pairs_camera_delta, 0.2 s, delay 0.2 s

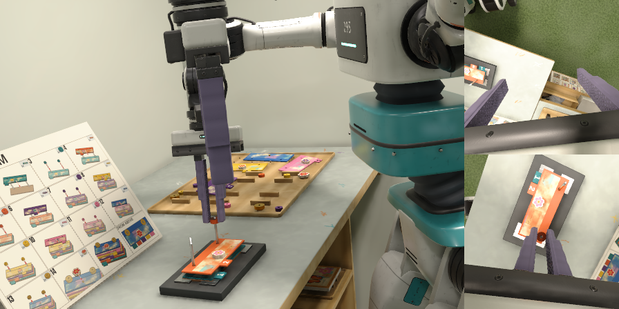R -34 116 1126, 8 100 5, -98 7 18, 16. L -17 5 726, 11 97 23, 8 22 -97, 128. Base. Camera 462, -11 -97 -23

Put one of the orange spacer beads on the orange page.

R: position x=+4 y=+36 z=+9 rotation rx=+0.0 ry=+0.0 rz=+0.1 grip=-4 | L: position x=+0 y=+0 z=+0 | base forward=+0 left=+0 turn_left=+0.0
